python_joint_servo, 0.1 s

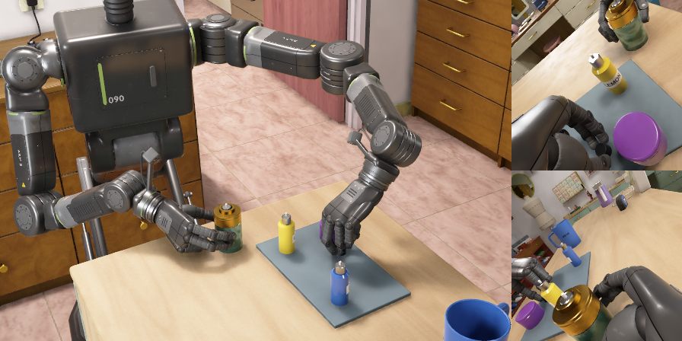R joints 27 8 -36 111 -164 46 -101, 509 94 40, 16 92 -35, 99 -17 0, 48, tips 15 12 124, 24 75 125, 7 75 126, -10 43 56, -21 42 51. L joints 98 41 -95 51 129 -73 -78, 623 291 28, 0 0 -100, -18 98 0, 12, tips 15 -33 125, 24 -59 126, 6 -60 126, -10 -41 66, -21 -39 60. Torso joints 178. Camera 1627 -186 841, -83 26 -50, 32 95 -4
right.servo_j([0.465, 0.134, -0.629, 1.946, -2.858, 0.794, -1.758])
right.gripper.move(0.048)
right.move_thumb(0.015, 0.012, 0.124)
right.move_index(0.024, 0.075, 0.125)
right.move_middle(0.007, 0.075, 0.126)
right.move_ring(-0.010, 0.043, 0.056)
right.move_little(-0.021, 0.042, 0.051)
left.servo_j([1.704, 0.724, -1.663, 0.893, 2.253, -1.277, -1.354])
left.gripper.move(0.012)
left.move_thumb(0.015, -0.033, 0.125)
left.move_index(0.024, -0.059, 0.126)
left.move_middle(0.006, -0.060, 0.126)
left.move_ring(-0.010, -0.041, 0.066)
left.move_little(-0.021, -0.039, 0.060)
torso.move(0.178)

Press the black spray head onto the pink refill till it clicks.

right.servo_j([0.464, 0.135, -0.629, 1.946, -2.857, 0.794, -1.758])
right.gripper.move(0.033)
right.move_thumb(0.017, 0.026, 0.123)
right.move_index(0.023, 0.067, 0.124)
right.move_middle(0.006, 0.067, 0.123)
right.move_little(-0.021, 0.041, 0.051)
left.gripper.move(0.000)
left.move_thumb(0.016, -0.043, 0.121)
left.move_index(0.023, -0.052, 0.124)
left.move_middle(0.006, -0.053, 0.123)
left.move_ring(-0.010, -0.041, 0.063)
left.move_little(-0.020, -0.039, 0.057)
